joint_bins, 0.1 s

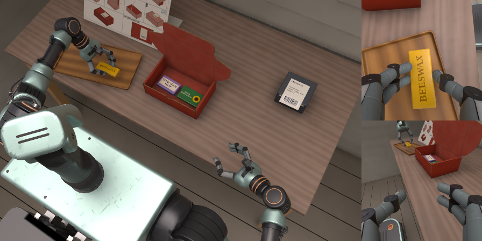R joints -24 37 115 99 -56 11, 376 -163 921, 32 87 -38, 94 -35 0, 49, tips 0 -34 145, 12 33 147, -12 33 147. L joints 15 42 71 66 -92 -16, 484 436 846, 7 -43 -90, -99 5 -10, 32, tips 0 25 145, 12 -23 146, -12 -25 147. Torso joints 751. Base. Camera 15 -281 2030, 32 26 -91, 52 -85 -6

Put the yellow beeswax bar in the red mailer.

128 128 128 128 128 128 100 128 128 128 128 128 128 128 128 128 128 130 131 130 126 131 35 128 127 128 128 128 128 128 129 128 128 128 128 128
